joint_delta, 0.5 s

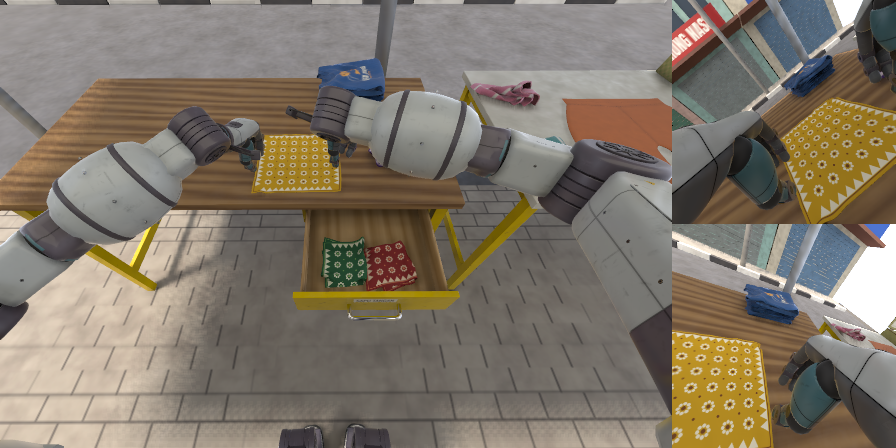R joints 93 28 -81 101 31 -92 101, 782 -12 893, 9 10 -99, 88 -48 3, 34, tips 21 31 153, 30 85 154, 6 85 154. L joints 63 49 -46 111 26 -66 43, 772 232 891, 21 4 -98, -97 12 -21, 34, tips 21 -31 153, 30 -85 155, 6 -85 154. Torso joints 460. Base. Head 0 56. Camera 197 0 1407, 56 0 -83, 0 -100 0

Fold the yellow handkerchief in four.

R520491476425537639320501t500500500i500500500m500500500 L540450494406548466475501t500500500i500500500m500500500 B500500500 E500500
